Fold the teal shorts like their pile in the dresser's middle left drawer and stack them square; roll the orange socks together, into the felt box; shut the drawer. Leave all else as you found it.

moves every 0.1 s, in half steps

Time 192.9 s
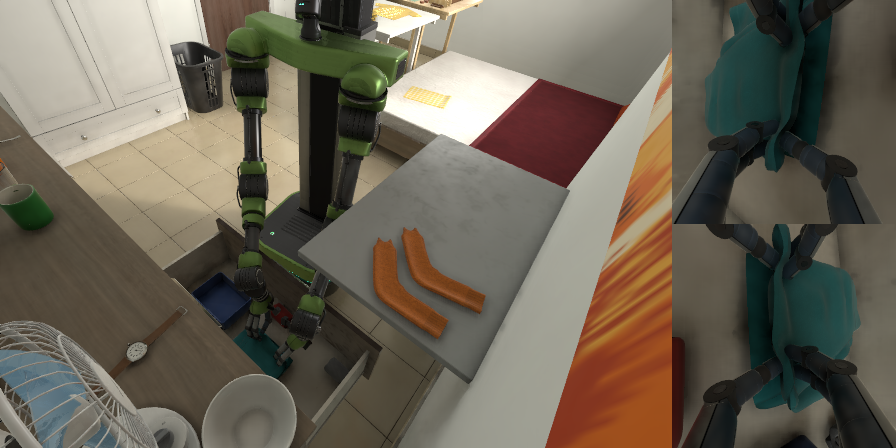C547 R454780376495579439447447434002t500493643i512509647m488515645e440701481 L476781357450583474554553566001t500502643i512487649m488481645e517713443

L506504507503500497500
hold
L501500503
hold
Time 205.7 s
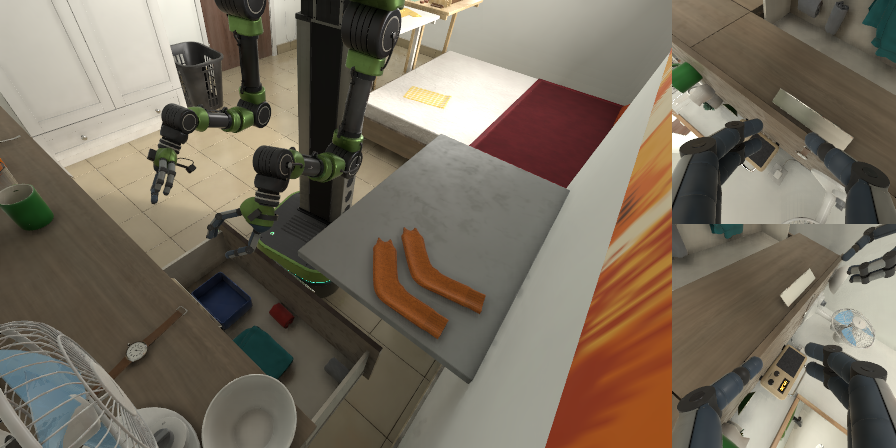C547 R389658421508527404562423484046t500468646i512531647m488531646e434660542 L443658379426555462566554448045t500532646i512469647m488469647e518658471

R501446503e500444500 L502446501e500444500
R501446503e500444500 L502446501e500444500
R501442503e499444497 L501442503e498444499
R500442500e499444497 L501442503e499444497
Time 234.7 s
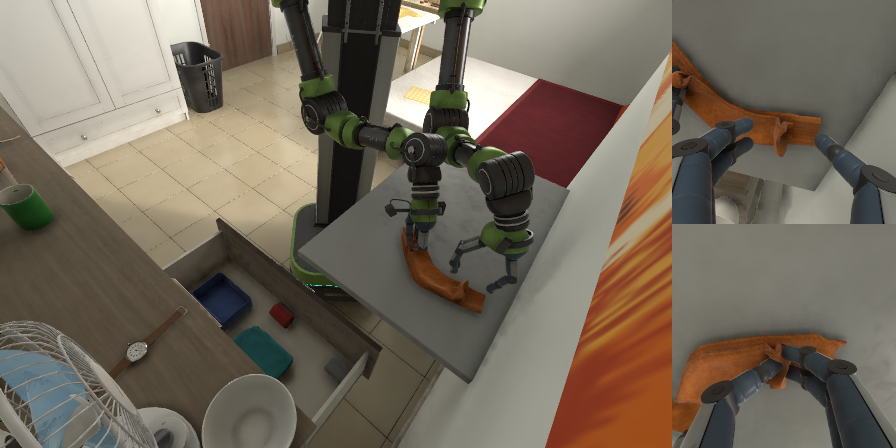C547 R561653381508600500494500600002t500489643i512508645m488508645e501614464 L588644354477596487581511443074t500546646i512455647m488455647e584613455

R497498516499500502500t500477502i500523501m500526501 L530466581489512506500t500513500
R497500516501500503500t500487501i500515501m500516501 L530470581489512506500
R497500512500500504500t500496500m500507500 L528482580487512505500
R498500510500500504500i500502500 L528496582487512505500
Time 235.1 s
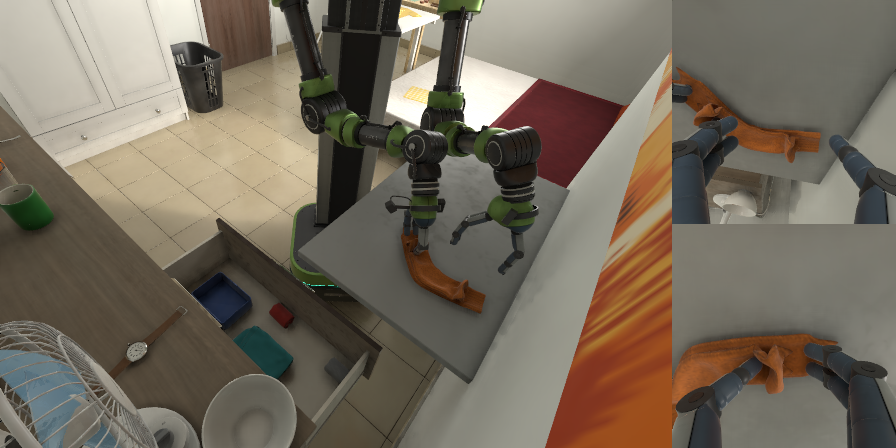C547 R561653383507600500494500600046t500468645i512530646m488531647e501614465 L593640367473595482577510437099t500559646i512442647m488442647e586619467

R499498508500500504500 L527508584485512504500
R499498508500500504500 L525512583484512506500
R499498506500500504500 L525514583484512506500
R499498506500500504500 L526514581484512506500
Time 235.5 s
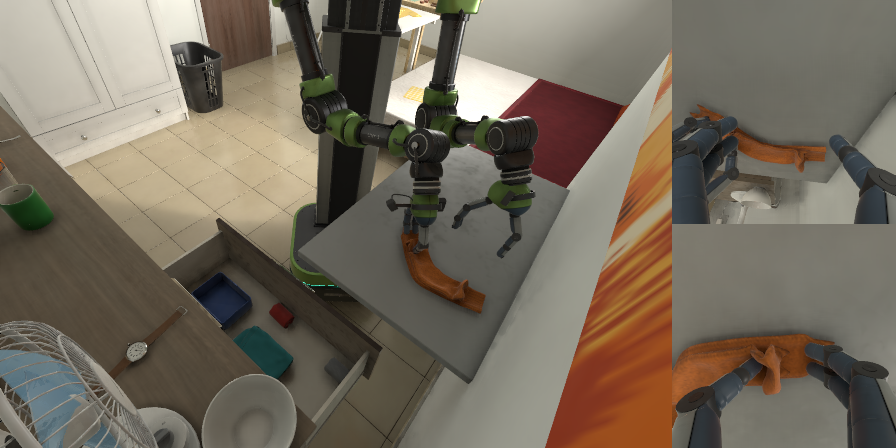C547 R561653384504600500494500600046t500468645i512530646m488531647e501614465 L597641380469592475572506431100t500559646i512442647m488442647e586623483

R498498506500500504500 L526514581485512504500
R497498507498500504500 L526512581485512504500
R497500507498500506500 L523512582484512506500
R499500508 L523512578485510504500
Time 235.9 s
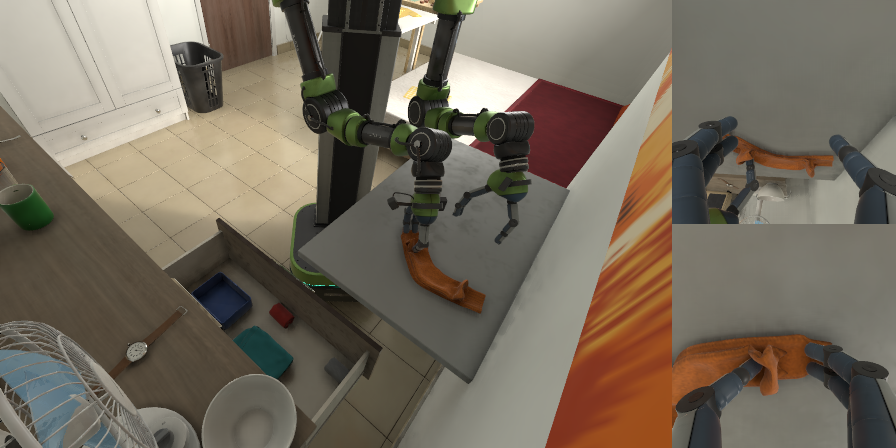C547 R561653385502600500494500600046t500468645i512530646m488531647e502614465 L602644392464589470567502426100t500559646i512442647m488442647e583625498

R498498506500500504500 L517508557489508504500
R498498504
hold
L498500504
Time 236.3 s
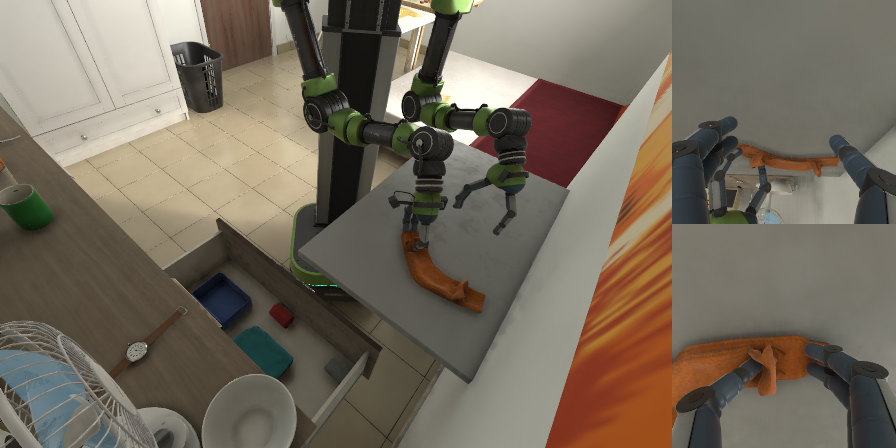C547 R561653386500600500494500600046t500468645i512530646m488531647e502614465 L604645399462586467565500424100t500559646i512442647m488442647e580624505

hold
hold
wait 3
L497500503
hold
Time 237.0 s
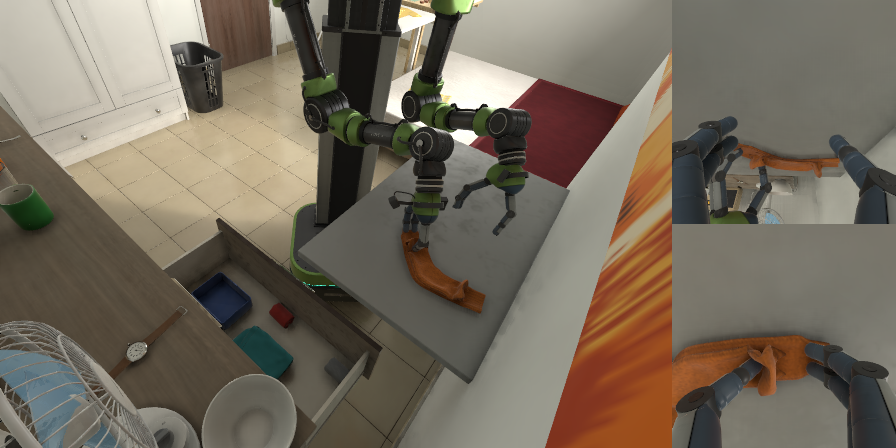C547 R561653386500600500494500600046t500468645i512530646m488531647e502614465 L603645399462586467565500424100t500559646i512442647m488442647e580624506

hold
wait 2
R499502502 L499498502
R499504502
R499506502
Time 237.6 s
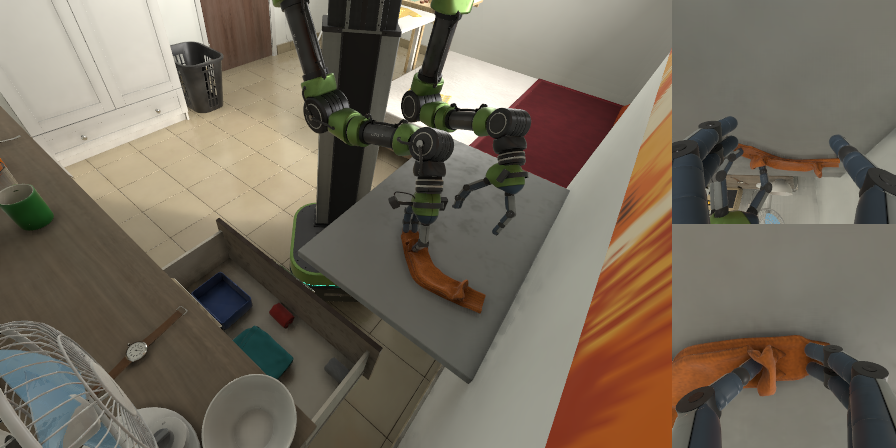C547 R561653386500600500494500600046t500468645i512530646m488531647e502614465 L603645400462586467565500424100t500559646i512442647m488442647e579624506

R497508501
R497508501
R497508501t500500501
hold
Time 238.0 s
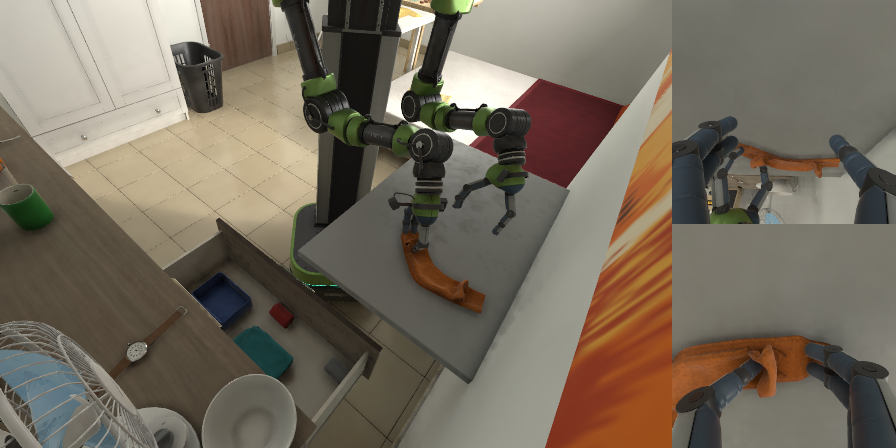C547 R561654385500600500494500600045t500468645i512531646m488531647e502614465 L603645400462586467565500424100t500559646i512442647m488442647e579624506

Rt500499501m500499500
hold
R498508504
Rt500498501
hold
R497508501t500504500i500496500m500495500
R498506499t500505500
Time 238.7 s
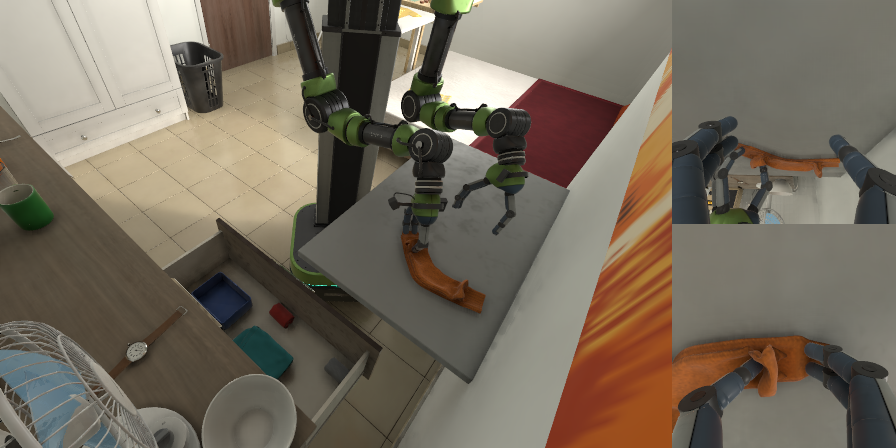C547 R561654385500600499494501600042t500470645i512529646m488529647e502614465 L603645400462586467565500424100t500559646i512442647m488442647e580624506

R497506497i500496500m500495500
R497506497t500505500i500496500m500495500
R498506495t500505500i500496500m500495500
R498504495i500496500m500495500
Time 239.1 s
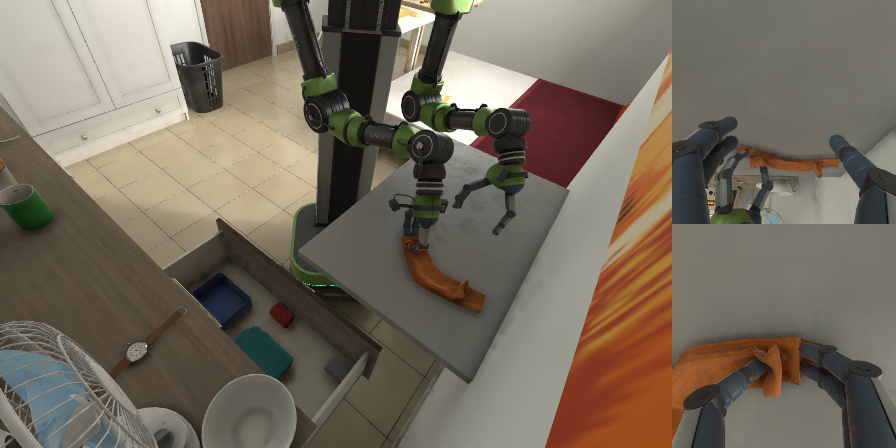C547 R561654384500600499494501600032t500475645i512525646m488524647e503613465 L603645400462586467565500424100t500559646i512442647m488442647e580624506

R498504495t500504500i500496500m500495500
R498504495t500504500i500496500m500495500
R498506495t500504500i500496500m500495500
R498504495t500504500i500496500m500495500
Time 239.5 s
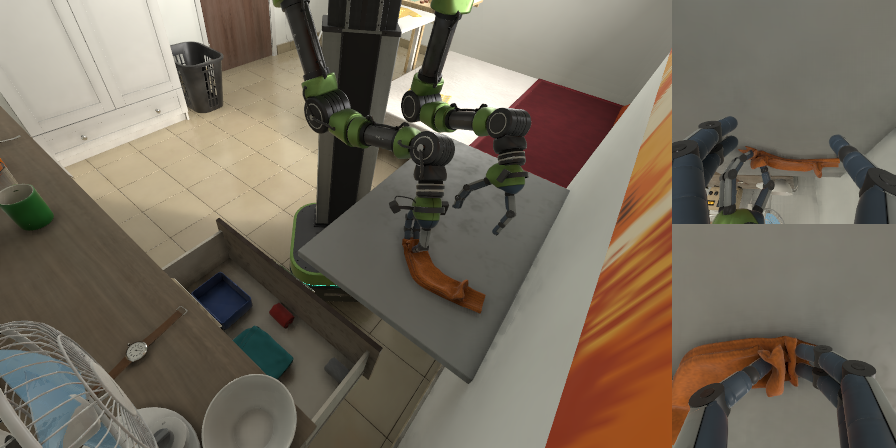C547 R561654382500600499494501600022t500480645i512520646m488518647e503613464 L603645400462586467565500424100t500559646i512442647m488442647e579624506

Rt500503501i500496501m500495500
R498504499t500503501i500496501m500495500
Rt500503501i500496500m500495500
Rt500504500i500494500m500495500
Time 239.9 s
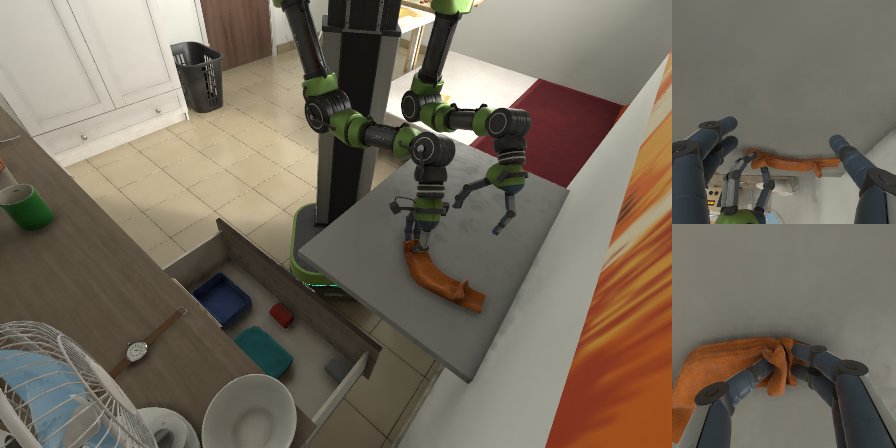C547 R561653382500600499494501600014t500483645i512516647m488513647e503612463 L603645400462586467565500424100t500559646i512442647m488442647e579624506

Rt500505500i500494500m500495500
Rt500505500i500495500m500495500
Rt500504501i500494500m500494500
Rt500505500i500494499m500494499
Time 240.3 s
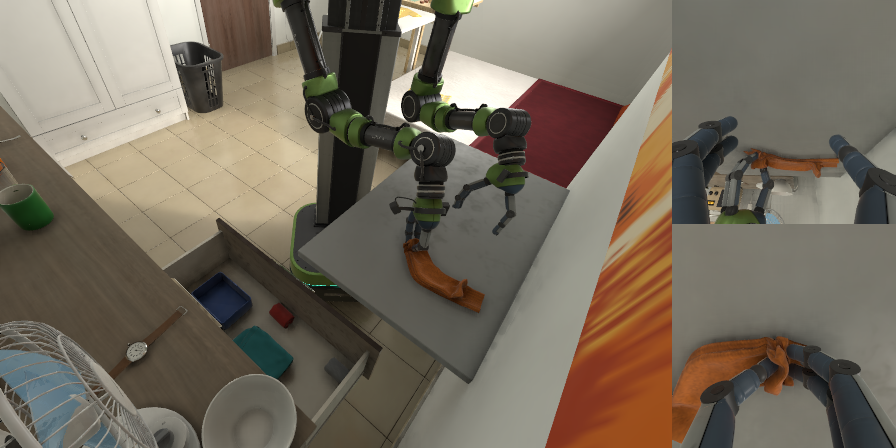C547 R561653382500600499494501600006t500487646i512510647m488509647e503612463 L603645400462586467565500424100t500559646i512442647m488442647e579624506

Rt500499500i500494500m500493500
Rt500499499i500493499m500493499
Ri500493499m500493499
Ri500492499m500494499
Rt500504499i500496498m500495498
Rt500509497i500494496m500492496
Rt500514494i500490494m500489494
Rt500515494m500488494
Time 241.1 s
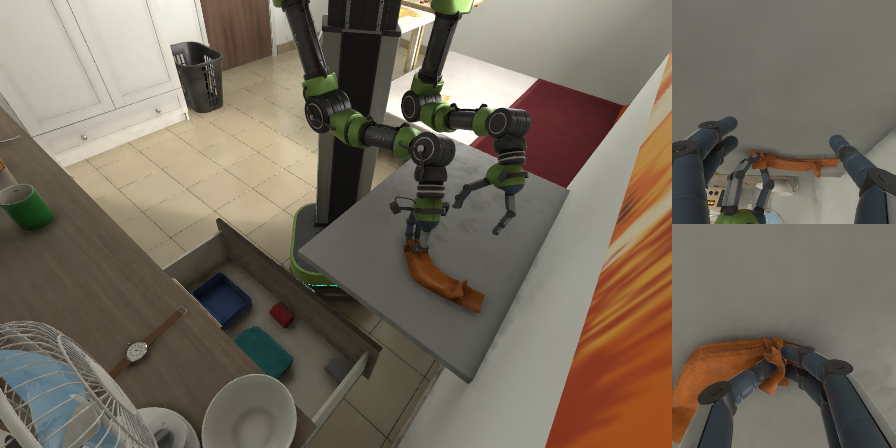C547 R561654382500600500494500600001t500486645i512505647m488504647e503612463 L603645399462586467565500424100t500559646i512442647m488442647e580624506

hold
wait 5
R498496506492500499500
R497490507485500500500t500519492i500485493m500484492
R498484510478500499500t500522489i500483491m500482490
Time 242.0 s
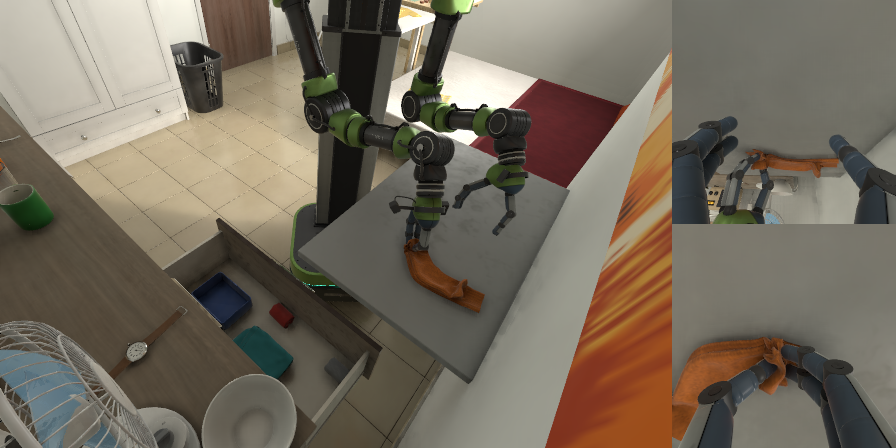C547 R561653382500600497494503600001t500486645i512505647m488504647e503613464 L603645399462586467565500424100t500559646i512442647m488442647e579624506

R498480510477500499500
R496482514470500498500i500483491
R497486516462500497500
R496490518457500499500
